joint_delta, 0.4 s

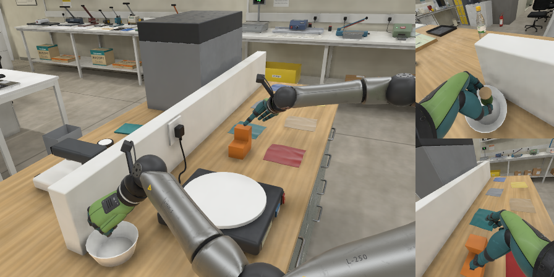R joints 86 10 -95 52 37 -65 138, 827 -87 1045, 62 30 -73, 43 -90 -1, 96, tips 15 -12 123, 21 106 124, 4 98 126, -13 97 123, -28 90 109. L joints 53 48 -36 67 25 -75 93, 694 551 990, 42 -12 -90, -18 -98 5, 17, tips 15 -25 124, 15 -68 125, 6 -45 63, -10 -43 56, -22 -42 51. Camera 60 713 1523, 71 -54 -46, -62 -78 -4

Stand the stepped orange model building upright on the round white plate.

R492492500484496509499491t500508501i500488501m500496499r501499498l501502500 L497494498490495510502485t500490498i501511497m500500500r500501500l500500500
